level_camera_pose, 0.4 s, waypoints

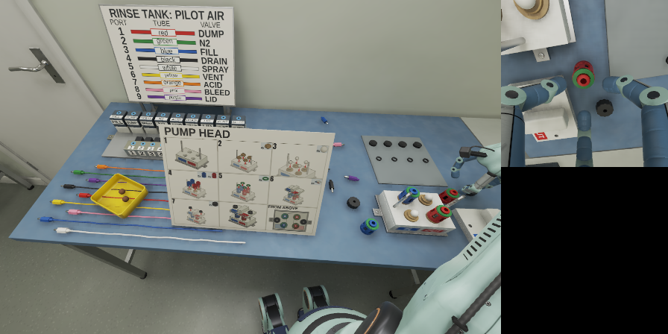R 626 517 329, 0 100 1, 68 0 73, 47, tips 0 -32 147, 27 16 147, -27 16 147. Base. Head -10 53. Camera 610, 0 80 60, 100 0 0
R657629332500600501568500573047t500500500i500500500m500500500 B500500500 E500500

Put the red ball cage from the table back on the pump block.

R657642332500600500568500573047t500499500m499501500
